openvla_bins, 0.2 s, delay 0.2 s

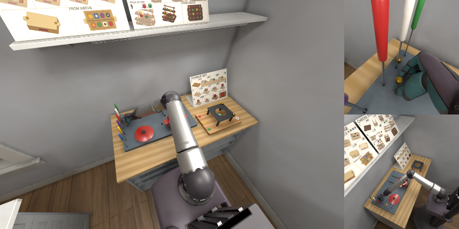R -388 77 977, -38 76 53, -55 -65 52, 14, tips 16 24 124, 15 63 125, 6 44 75, -10 40 66, -21 39 59. Base. Camera 832, 0 -65 -76

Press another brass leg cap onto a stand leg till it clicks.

128 128 128 128 128 128 33 128 128 128 129 126 128 128 128 128 128 128 128 128 128 128 128 128 128
